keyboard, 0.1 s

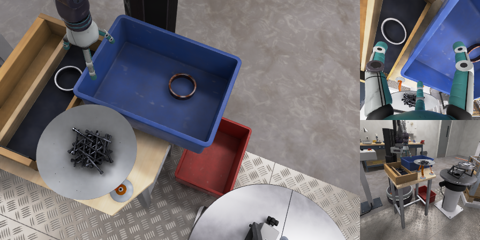R -191 680 444, 0 100 -1, 95 0 -31, 119, tips 0 -69 123, 60 35 123, -59 34 123. Camera 1647, 7 93 36, 100 -7 0

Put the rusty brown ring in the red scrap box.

> d22 r1 s1 q1
